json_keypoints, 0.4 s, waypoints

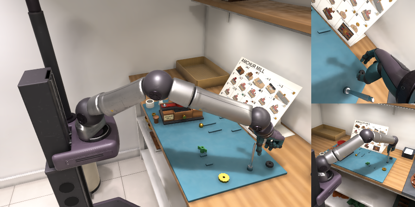R 704 -280 78, 0 0 -100, 96 29 0, 42, tips 15 18 124, 24 75 125, 6 75 125, -10 40 66, -21 39 59. Base. Camera 113 -862 748, 22 83 -51, 96 -28 -5
{"arm": {"points": [704.1, -280.2, 197.8, 674.3, -288.7, 77.8, 733.6, -270.9, 77.8], "thumb": [14.9, 18.4, 124.1], "index": [23.8, 75.1, 125.2], "middle": [6.4, 75.4, 125.2], "ring": [-9.8, 40.0, 66.2], "little": [-21.2, 39.2, 59.5]}, "base": [0.0, 0.0, 0.000]}

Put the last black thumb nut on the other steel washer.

{"arm": {"points": [711.8, -314.1, 180.6, 681.4, -320.8, 60.7, 741.4, -306.6, 60.6], "thumb": [14.6, 18.4, 124.0], "index": [23.8, 74.9, 125.1], "middle": [6.4, 74.8, 125.2], "ring": [-9.9, 39.9, 65.9], "little": [-21.0, 39.1, 59.5]}}
